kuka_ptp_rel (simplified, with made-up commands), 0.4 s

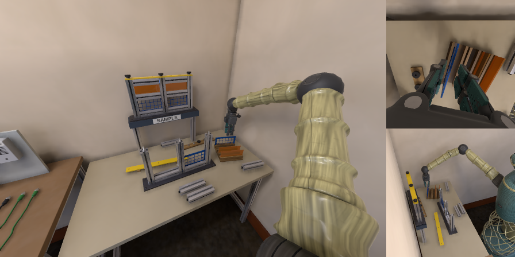R joints 142 54 6 77 130 64 -74, 723 -732 147, 0 0 -100, -92 40 0, 28. Torso joints 554. Base. Head -31 30. Camera 128 -48 678, 74 -44 -50, -51 -86 0

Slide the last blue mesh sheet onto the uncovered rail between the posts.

PTP_REL {A1 -1.88, A2 0.31, A3 0.64, A4 0.08, A5 -0.29, A6 -1.46, A7 0.28}
